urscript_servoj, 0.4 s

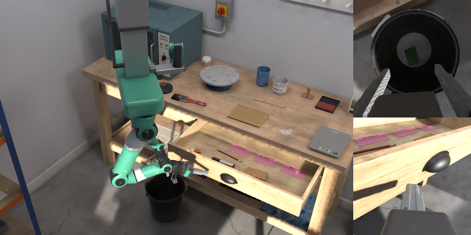R joints -3 -35 136 -1 -39 1, 305 -183 773, 88 5 -47, 5 -100 0, 0. L joints 25 0 39 0 -30 -1, 168 278 394, 13 6 -99, 42 -91 0, 80. Torso joints 148. Base. Camera -201 -1719 2316, 18 79 -59, 97 -23 -1
servoj([-0.0603, -0.6106, 2.3682, -0.0125, -0.6734, 0.0133]) # right
rq_move(255) # right
servoj([0.4415, -0.0072, 0.6731, 0.0060, -0.5221, -0.0092]) # left
rq_move(0) # left
set_torso([0.148])
set_base([0.000, 0.000, 0.0000])

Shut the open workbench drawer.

servoj([-0.1354, -0.4877, 2.2968, 0.0019, -0.7062, 0.0014]) # right
rq_move(254) # right
servoj([0.4451, -0.0006, 0.6680, 0.0063, -0.5225, -0.0131]) # left
set_base([0.000, 0.000, 0.0001])
